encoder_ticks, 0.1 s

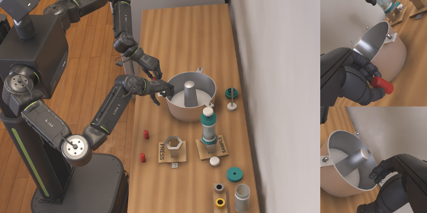R joints 63 36 -65 113 44 -63 23, 543 -27 980, 28 4 -96, 67 71 22, 47, tips 12 8 105, 20 68 105, 5 68 105, -9 34 55, -18 33 50. L joints 88 59 -111 134 20 -57 76, 467 147 913, 24 -1 -97, -90 38 -23, 13, tips 12 -25 104, 20 -52 105, 5 -49 105, -9 -36 47, -18 -35 42. Torso joints 708. Camera 871 -1217 2223, -20 66 -72, 98 18 -10
2765,2453,1314,3331,2550,1327,2314,47,12,8,105,20,68,105,5,68,105,-9,34,55,-18,33,50,3045,2724,786,3570,2276,1403,2917,13,12,-25,104,20,-52,105,5,-49,105,-9,-36,47,-18,-35,42,708

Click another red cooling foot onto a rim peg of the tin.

2663,2583,1334,3465,2492,1367,2384,40,13,13,105,20,63,105,5,63,104,-9,34,53,-18,33,48,3045,2723,786,3570,2276,1402,2917,1,13,-35,101,19,-46,103,5,-45,104,-9,-37,47,-18,-35,42,708
